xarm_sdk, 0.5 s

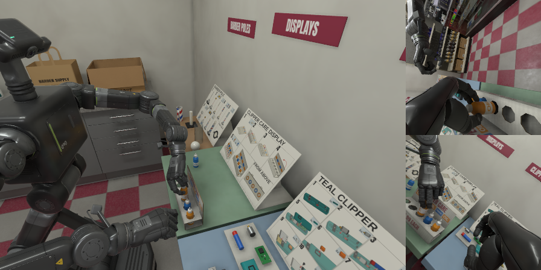R 438 -308 171, 41 23 -88, 78 42 47, 9, tips 18 30 107, 18 64 107, 6 44 74, -10 40 66, -21 39 60. L 479 -90 105, 40 -22 -89, 48 88 0, 21, tips 15 -28 124, 24 -63 125, 6 -64 125, -10 -43 56, -22 -41 51. Base. Camera 504 -678 729, 8 84 -54, 100 -9 0
right.set_servo_cartesian([438.0, -308.0, 171.4, 152.1, -0.4, 118.2])
right.set_gripper_position(81)
right.move_thumb(17.7, 29.8, 106.6)
right.move_index(17.7, 64.2, 107.4)
right.move_middle(6.2, 43.7, 73.8)
right.move_ring(-9.6, 40.5, 66.2)
right.move_little(-21.0, 38.7, 60.0)
left.set_servo_cartesian([479.1, -89.9, 104.5, 180.0, 27.0, 151.5])
left.set_gripper_position(184)
left.move_thumb(14.7, -27.8, 124.0)
left.move_index(24.1, -63.4, 125.0)
left.move_middle(6.0, -63.8, 124.8)
left.move_ring(-10.0, -43.3, 55.8)
left.move_little(-21.7, -41.0, 51.0)
base.move(0.0, 0.0, 0.0)

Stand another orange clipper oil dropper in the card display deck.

right.set_servo_cartesian([438.1, -308.1, 171.2, 152.1, -0.4, 118.2])
right.set_gripper_position(79)
right.move_thumb(17.8, 30.3, 106.8)
right.move_index(17.6, 64.0, 107.4)
right.move_middle(6.1, 43.8, 74.1)
right.move_little(-20.8, 38.6, 60.0)
left.set_servo_cartesian([478.6, -89.2, 73.9, 180.3, 27.1, 151.7])
left.set_gripper_position(54)
left.move_thumb(16.8, -44.1, 119.6)
left.move_index(22.4, -55.5, 122.6)
left.move_middle(5.6, -55.9, 121.9)
left.move_ring(-10.3, -42.7, 55.7)
left.move_little(-21.3, -41.0, 51.0)
